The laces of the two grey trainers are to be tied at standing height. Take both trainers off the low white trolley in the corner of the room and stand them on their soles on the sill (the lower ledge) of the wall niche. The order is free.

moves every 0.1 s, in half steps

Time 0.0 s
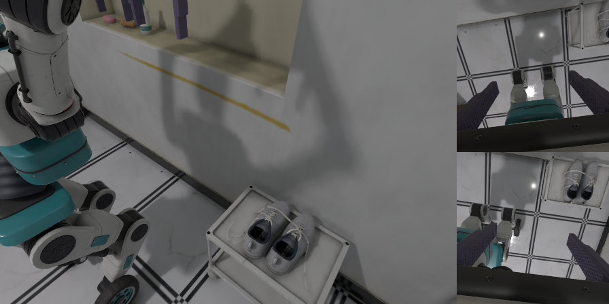C544 R462551397500600500579500439128e443519334 L416559455500600500579500439128e345515450

R500500500500500500492
R504512497500504498500
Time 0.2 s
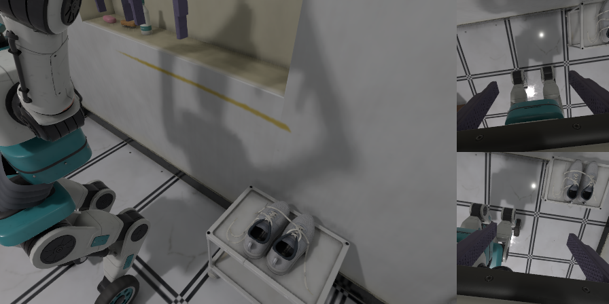C544 R462551397500600500579500439128e443519334 L416559455500600500579500439128e345515450

R513530490503508496483e523524475
R527552481505516495500e534542458
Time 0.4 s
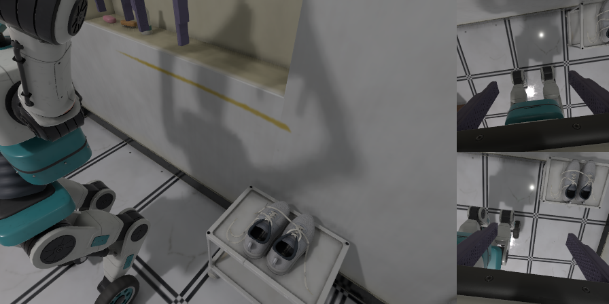C544 R464556396502600501576499435114e445521332 L416559455500600500579500439128e345515450

R540572473507522491478
R544586470510526489500
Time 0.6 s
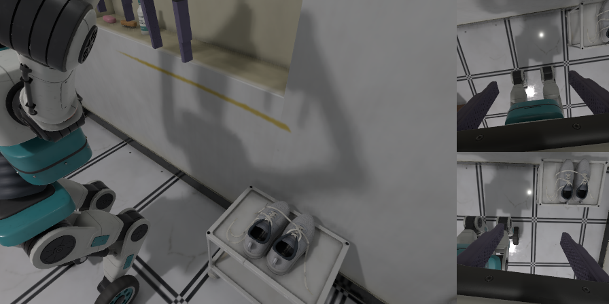C544 R468562393505600503572498430103e449527326 L416560455500600500579500439128e345515450

R547590468510530489492
R547592468508530489500
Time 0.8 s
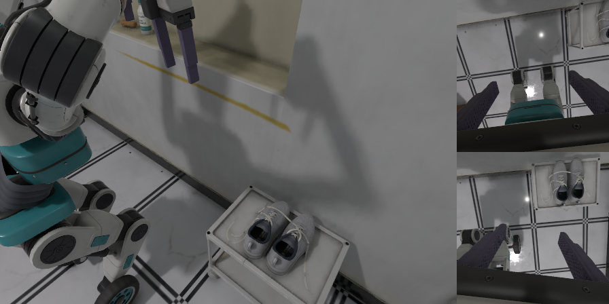C544 R474575389511599506561498420095e452535318 L416559455500600500579500439128e345515450

R547594468507528491492e519572448
R547594468507528491500e514574451
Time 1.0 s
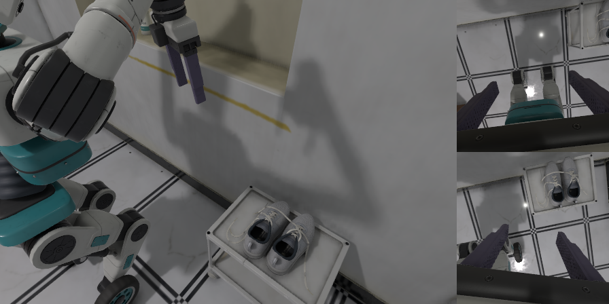C544 R480586385515599508552499414087e454543312 L416559455500600500579500439128e345515450

R547592468507530491491e514580455
R546592470507530491500e507576461
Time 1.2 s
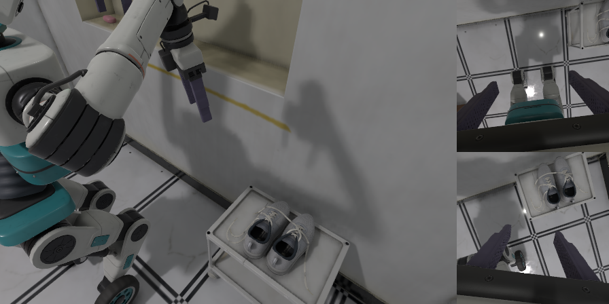C544 R485596382519598509541501409078e456552307 L416560455500600500579500439128e345515450

R546594470505530491492e489552464
R545594468505530493500e468520466
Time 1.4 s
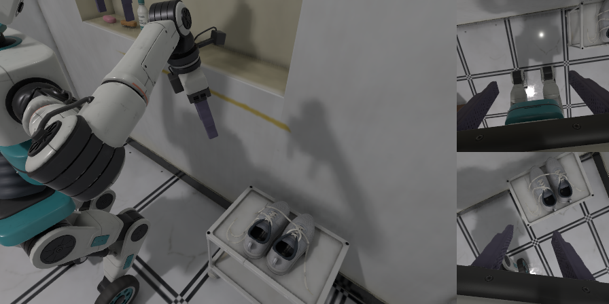C544 R490607379523597509531502405070e455559303 L416560455500600500579500439128e345515450

R545592466505530493492
R545594466505532493500
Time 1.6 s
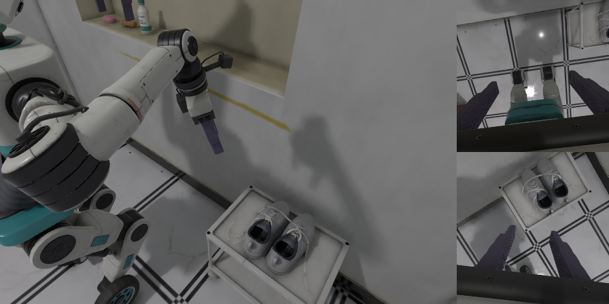C544 R494615377526596509523503403062e451559300 L416559455500600500579500439128e345515450

R547594468505532493500
R547594468505530493500
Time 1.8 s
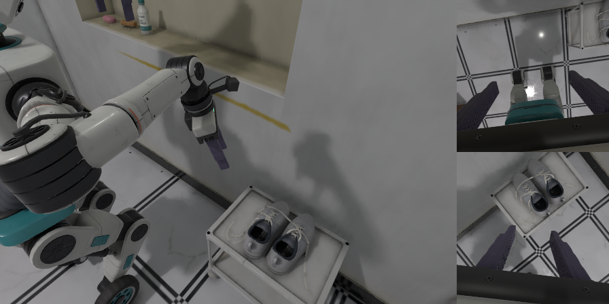C544 R499626373529595508511505401062e449559299 L416560455500600500579500439128e345515450

R547594468503532492500
R547594468503532490500
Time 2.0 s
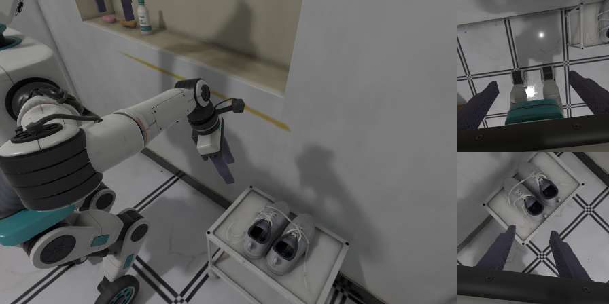C544 R505639369533594505496507400062e450558300 L416559455500600500579500439128e345515450

R547596468505532491500
R547596468505532493500
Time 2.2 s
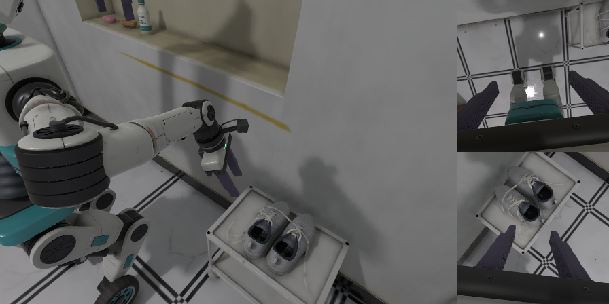C544 R510650366537593503484510402062e452560301 L416559455500600500579500439128e345515450

R549596468503532492500
R549596468503532492500
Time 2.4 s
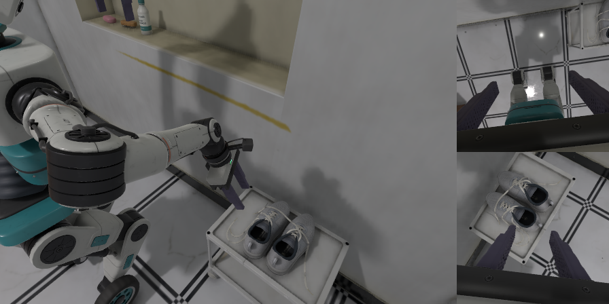C544 R515661363539592500473511404062e457563303 L416559455500600500579500439128e345514450

R548594470503532490500
R548594470503532490500
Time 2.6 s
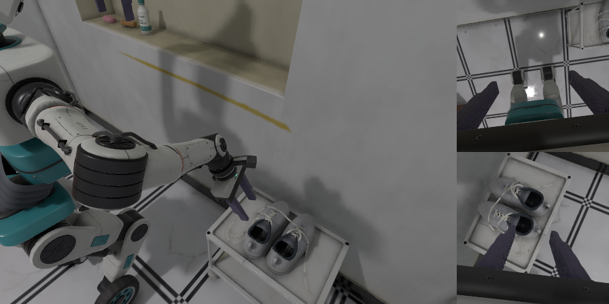C544 R520671361542591497462514408062e461568306 L416559455500600500579500439128e345514450

R548596470503532490500
R548596470503530490500
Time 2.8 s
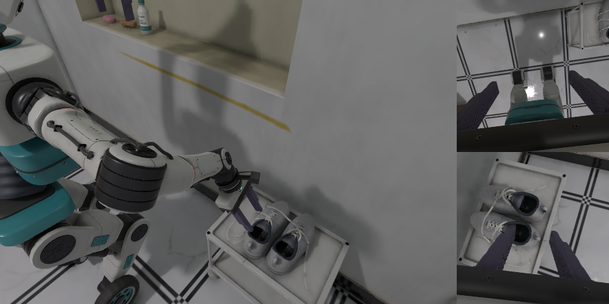C544 R524679359544590494455516412062e466574309 L416559455500600500579500439128e345514450

R548596470503530490500
R548594472501530490500
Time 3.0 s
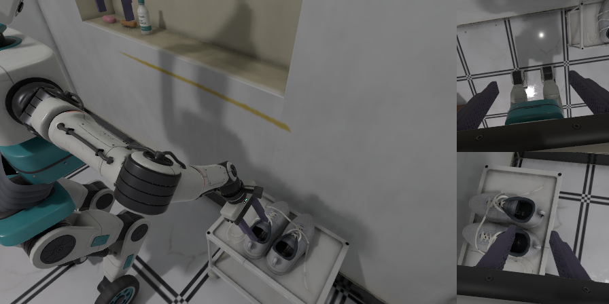C544 R530693355546588490444520420062e470581313 L416559455500600500579500439128e345514450

R546590474501530490500
R537572477501524492500
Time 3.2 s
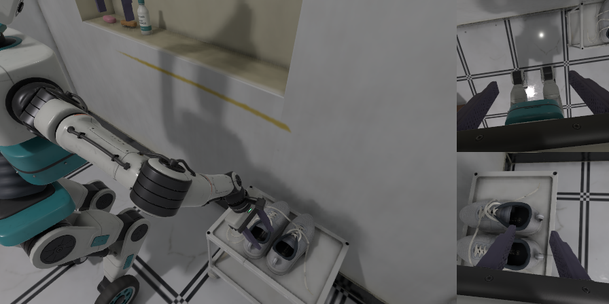C544 R535703353547587485436522426062e472590318 L416560455500600500579500439128e345514450

R527550481501516494500
R516528488501510496500
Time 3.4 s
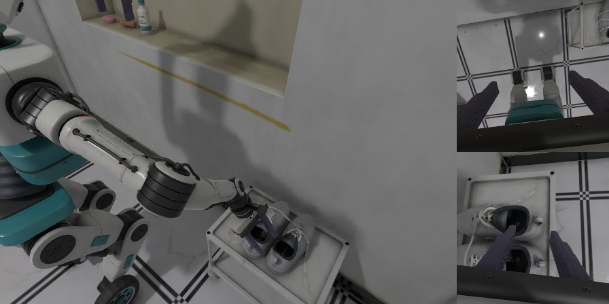C544 R537707352548586483433524430062e474595320 L416559455500600500579500439128e345514450

R505510493
hold
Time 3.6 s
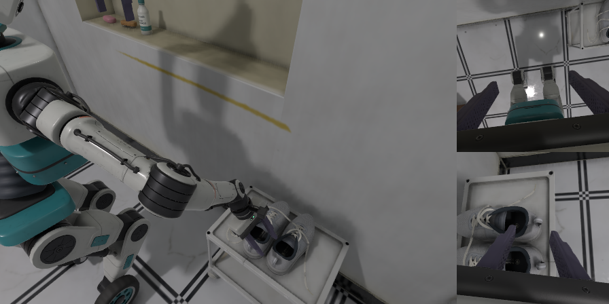C544 R537708352548586483433524430062e474596321 L416559455500600500579500439128e345515450

hold
hold
hold
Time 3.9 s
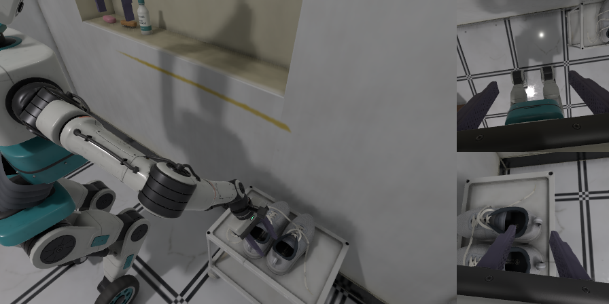C544 R537708352548586483433524430062e474596321 L416559455500600500579500439128e345515450

R511516495
R521536491
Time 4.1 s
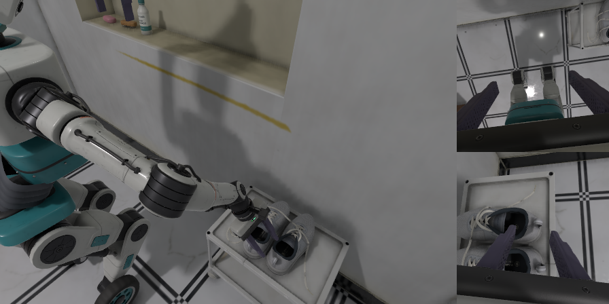C544 R539710351548586483432524430062e474597322 L416559455500600500579500439128e345515450

R532558490
R538568489
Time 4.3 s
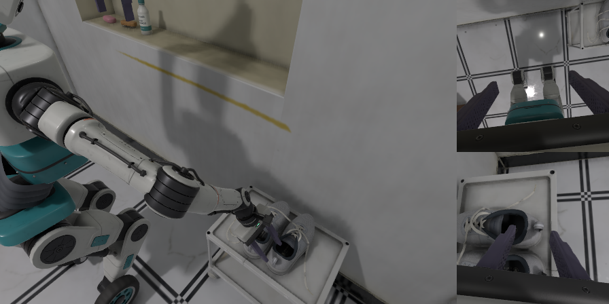C544 R542715350548586483432524430062e474602325 L416560455500600500579500439128e345515450

R536566487e506554545
R532556488
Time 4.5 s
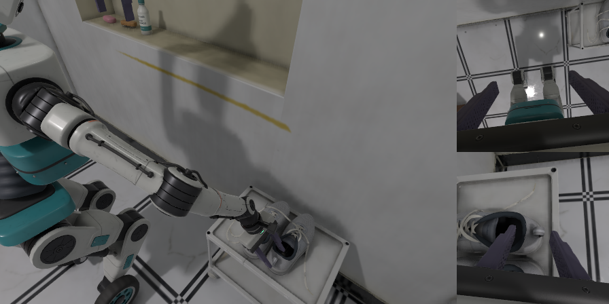C544 R547725348548586483432524430062e475608330 L416560455500600500579500439128e345515450

R525540493500500498500
R515528494
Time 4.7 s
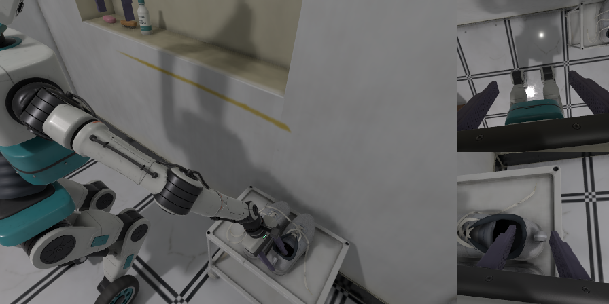C544 R549729347548586483432524430062e475613334 L416559455500600500579500439128e345515450

R508514497
hold
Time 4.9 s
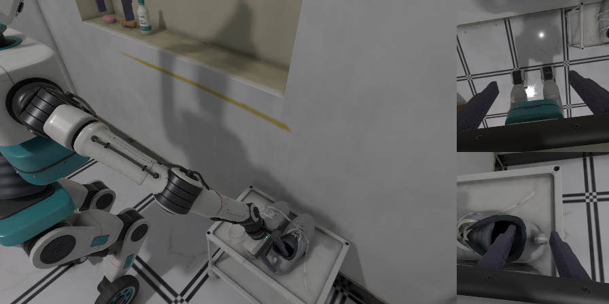C544 R550730347548586483432524430062e475615335 L416559455500600500579500439128e345515450

hold
R498500500500500500460
R500500500500500500460
R500500500500500500460
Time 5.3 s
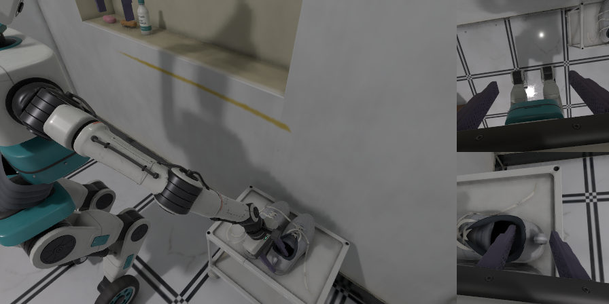C544 R550730347549586483432524430062e475615335 L416559455500600500579500439128e345515450

hold
hold
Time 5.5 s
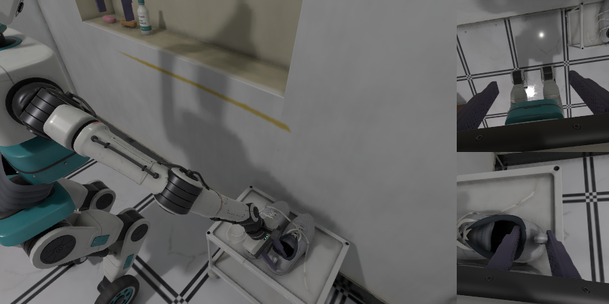C544 R550730347549586483432524430040e475615335 L416559455500600500579500439128e345515450

R500500500500500500460
R500500500500500500490
R500500500500500500490
R500498500500500500490
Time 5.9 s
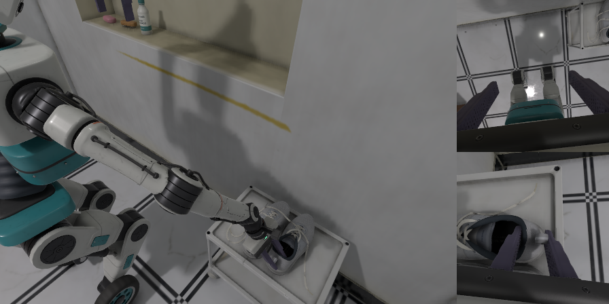C544 R550730347548586483433524430040e475614335 L416560455500600500579500439128e345515450

R500484500
R500466500
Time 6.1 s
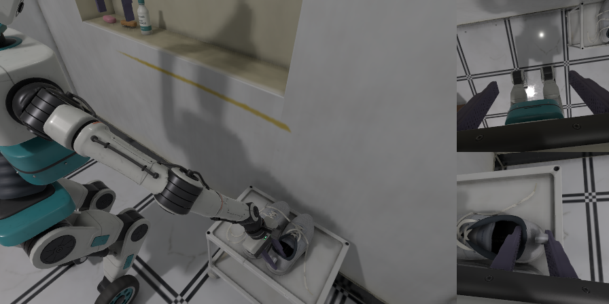C544 R549729347548586482432523430040e475613334 L416560455500600500579500439128e345515450

R502444498
R501430496
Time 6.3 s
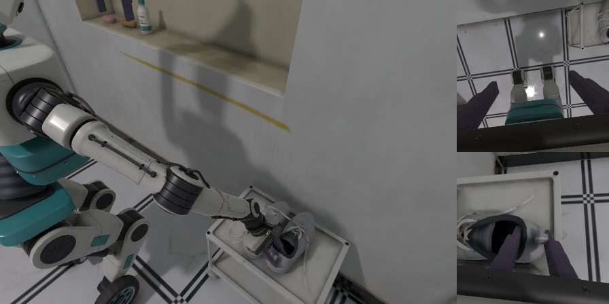C544 R549723347548586482432523430040e475609331 L416560455500600500579500439128e345515450

R497420492
R491416489
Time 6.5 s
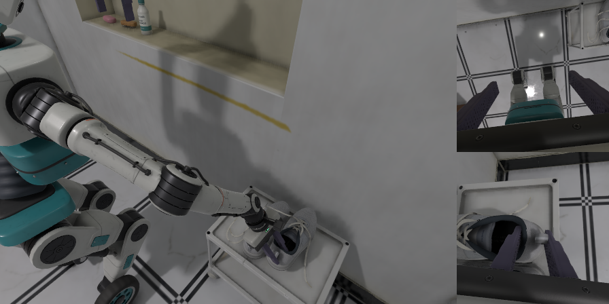C544 R549715346548586482433523430040e475602326 L416560455500600500579500439128e345515450

R490418485
R490426485
